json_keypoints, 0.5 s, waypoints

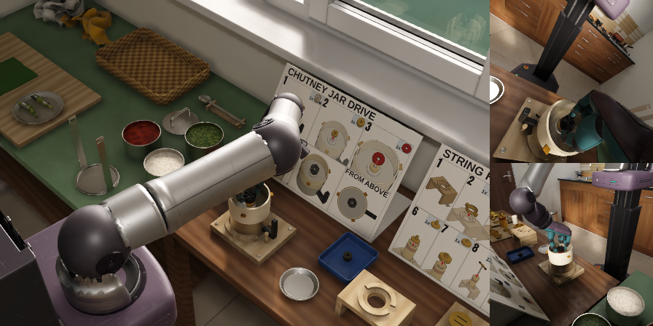R 523 171 126, -1 0 -100, -99 10 1, 15, tips 16 25 124, 15 65 125, 7 45 63, -10 43 56, -22 42 51. Base. Camera -172 -655 1313, 45 55 -71, 77 -64 0
{"arm": {"points": [523.3, 170.9, 246.3, 540.1, 169.3, 126.2, 505.3, 172.8, 126.4], "thumb": [16.1, 25.1, 123.9], "index": [14.9, 65.5, 125.3], "middle": [6.8, 44.6, 63.0], "ring": [-10.0, 43.0, 55.6], "little": [-21.9, 42.0, 50.9]}, "base": [0.0, 0.0, 0.000]}

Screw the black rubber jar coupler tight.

{"arm": {"points": [523.3, 171.0, 246.8, 545.5, 172.6, 126.7, 500.0, 169.2, 126.9], "thumb": [15.7, 17.4, 124.0], "index": [14.8, 75.1, 125.6], "middle": [6.8, 43.6, 68.0], "ring": [-9.9, 41.0, 59.6], "little": [-20.9, 40.0, 52.9]}, "base": [0.6, 0.2, 0.000]}
